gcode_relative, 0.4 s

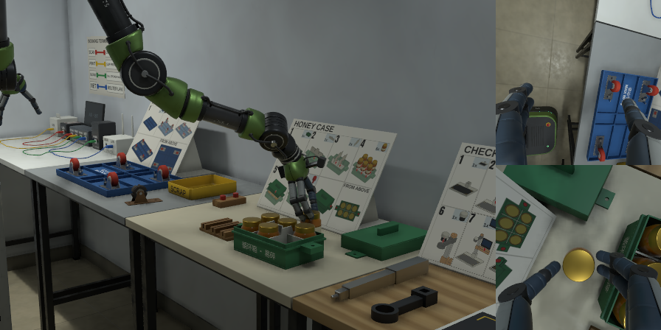R 592 -471 78, 14 -31 -94, -90 -44 1, 53, tips 0 -35 146, 12 34 147, -12 35 147. L 302 691 249, 17 17 -97, 99 -2 17, 126, tips 0 75 145, 12 -74 147, -12 -74 147. Base. Camera -557 -1558 507, 64 74 -19, 76 -65 0

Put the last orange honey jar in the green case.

T1 G91 G1 X0.0 Y0.0 Z0.0 A0.0 B0.0 C0.0 S42.0
T1 M100 (thumb) 0.0 5.0 0.0
T1 M100 (index) 0.0 -5.3 0.0
T1 M100 (middle) 0.0 -5.4 0.0
